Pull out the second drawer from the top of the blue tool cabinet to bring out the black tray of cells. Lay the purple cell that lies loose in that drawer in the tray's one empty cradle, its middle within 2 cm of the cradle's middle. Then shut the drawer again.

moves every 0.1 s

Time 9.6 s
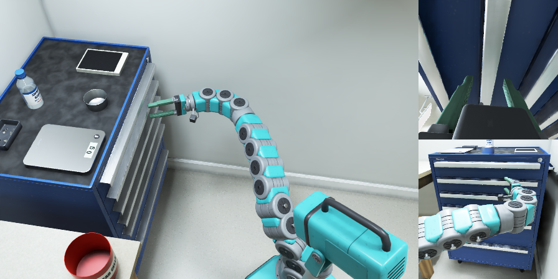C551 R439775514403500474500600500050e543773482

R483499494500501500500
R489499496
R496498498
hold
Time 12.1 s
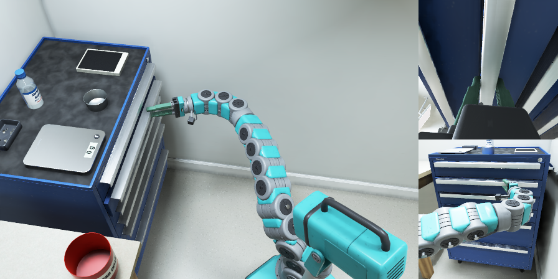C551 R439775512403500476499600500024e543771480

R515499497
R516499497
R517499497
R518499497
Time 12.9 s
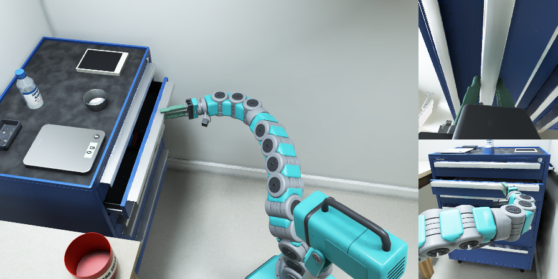C551 R454775509403499476499600500024e557766478

R525499496
R526499495
R527499495
R529499495
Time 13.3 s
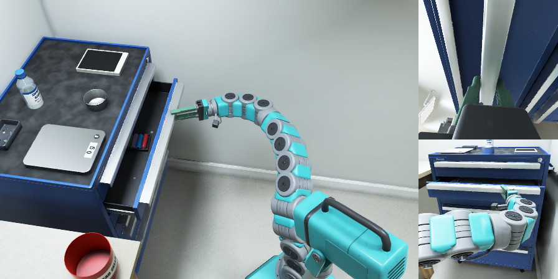C551 R464775508403499476499600500024e568764477

R530499495
R531499495
R532499495
R533499495
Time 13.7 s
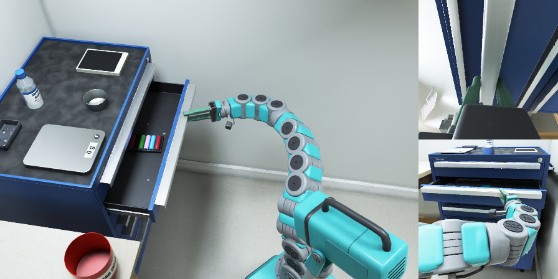C551 R478775505403499476499600500024e580762474

R534499495
R533499495
R532499495
R531499495
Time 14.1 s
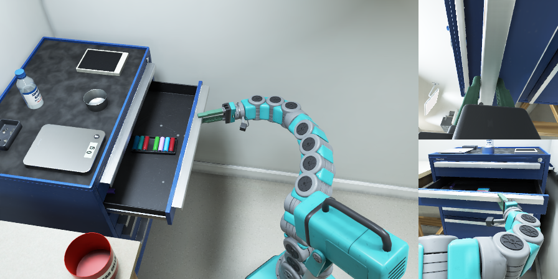C551 R491775503403499476499600500024e592762472

R529499495
R528499496
R526499496
R525499496
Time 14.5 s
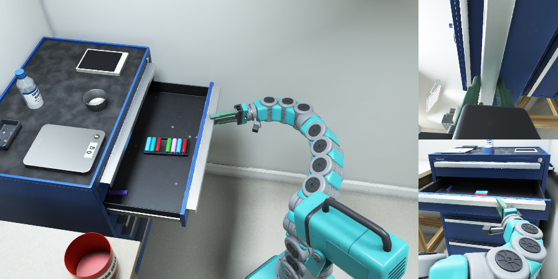C551 R503775501403499476499600500024e602761468

R524499496
R523499496
R521499497
R519499497e512495497
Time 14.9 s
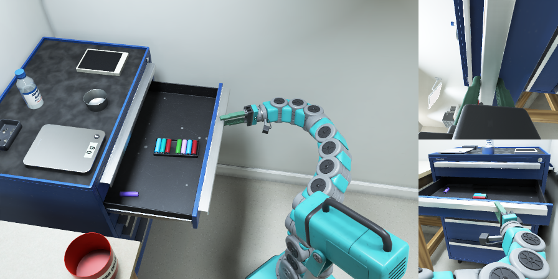C551 R511775500403500476499600500024e610762466

R518499497e511495497
R518499498e513500497
R516499498e511502498
R514499498e510503498
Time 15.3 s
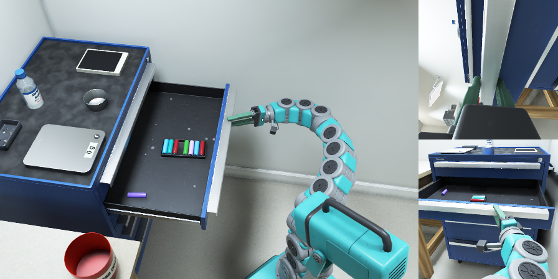C551 R518775499403500475499600500024e614760464

R513499498e509501498
R512499498e507501498
R511499498e507501498
R509499499e506501499
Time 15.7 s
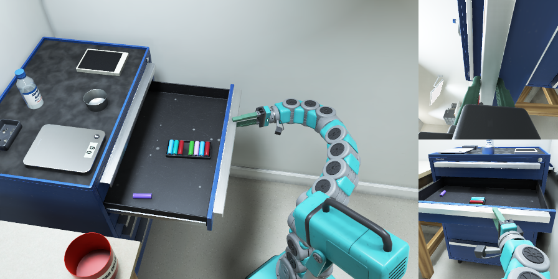C551 R524775498403500475500600500024e618761462

R508499499e506501499
R507499499e505501499
R506499499e504500499
Re503501500
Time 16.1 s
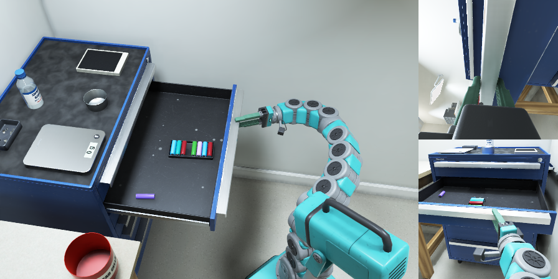C551 R526775497403500475500600500024e619760462

R503499500
hold
hold
R501499500500500500522
hold
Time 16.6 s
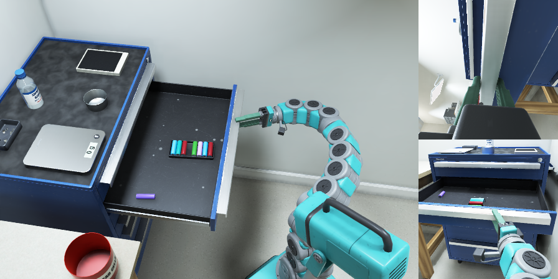C551 R526775497403500475500600500024e620761462

hold
hold
R500498499
hold
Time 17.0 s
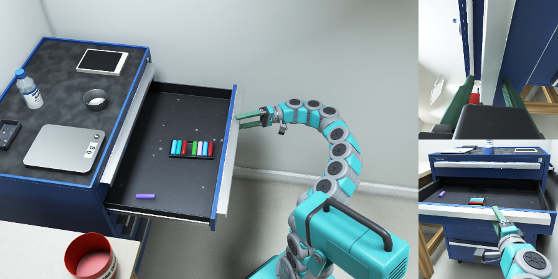C551 R527775498403500475500600500046e620761462

R501499499
R505499499
R510499499
R517499500
